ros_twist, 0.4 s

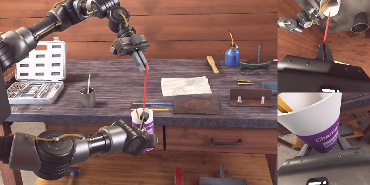R 587 249 865, -2 87 -50, 100 2 0, 76. L 599 267 1138, 48 -56 -67, 68 72 -11, 6. Camera 796 -956 1609, -16 90 -41, 99 15 -6

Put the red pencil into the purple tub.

right_twist: {linear: {x: 0.000, y: 0.000, z: 0.000}, angular: {x: 0.00, y: 0.00, z: 0.00}}
right_gripper: {position: 0.070}
left_twist: {linear: {x: -0.009, y: -0.005, z: -0.098}, angular: {x: 0.00, y: 0.00, z: 0.00}}
left_gripper: {position: 0.000}
